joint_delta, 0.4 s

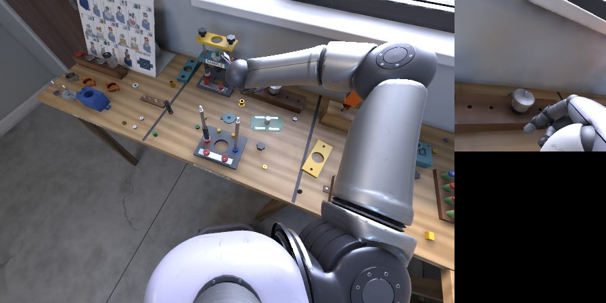R joints 116 28 49 96 68 74 -29, 596 -141 145, 38 13 -92, 32 -95 0, 22, tips 13 15 104, 13 64 105, 6 37 62, -8 34 55. Torso joints 812. Base. Head -6 63. Camera 114 -8 615, 45 -4 -89, -10 -99 0

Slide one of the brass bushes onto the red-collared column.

R372414484342474445535500t500500500i500500500m500500500r499500500 B500500500 E500499
